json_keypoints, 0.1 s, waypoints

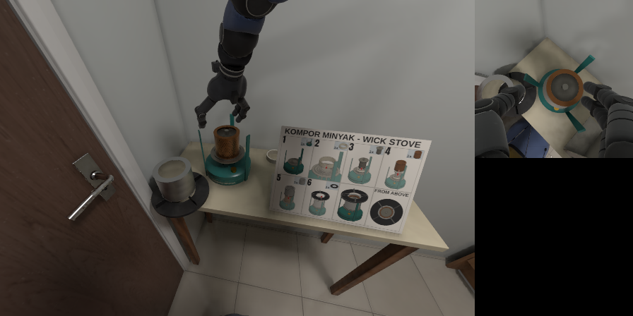R 643 134 272, 35 28 -89, 60 -80 -1, 108, tips 0 -66 177, 15 64 178, -15 64 178. Base. Head 8 40. Camera 139 8 535, 76 10 -65, 13 -99 0
{"arm": {"points": [600.5, 100.8, 379.5, 604.5, 185.3, 273.1, 681.2, 83.3, 271.6], "thumb": [0.0, -66.0, 177.2], "index": [15.2, 64.0, 177.9], "middle": [-15.2, 64.2, 178.0]}, "base": [0.0, 0.0, 0.000], "head": [0.134, 0.700]}

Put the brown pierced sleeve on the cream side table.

{"arm": {"points": [628.5, 90.7, 380.6, 632.8, 175.8, 274.1, 710.1, 71.4, 272.9], "thumb": [0.0, -66.7, 177.0], "index": [15.2, 65.3, 177.5], "middle": [-15.2, 65.9, 177.8]}, "base": [0.1, 0.0, 0.000], "head": [0.126, 0.701]}
